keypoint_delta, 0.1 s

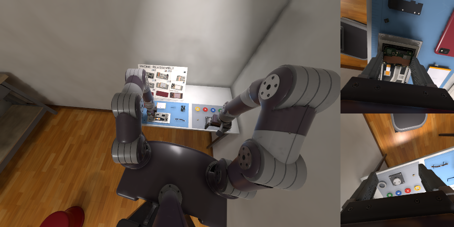R 271 649 261, 0 100 0, -97 0 25, 94. L -150 855 467, 0 100 0, 10 1 100, 64. Base. Camera 894, 0 87 49, 100 0 0

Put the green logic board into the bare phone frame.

R500500500 L500507500500499496501499505 B500500500
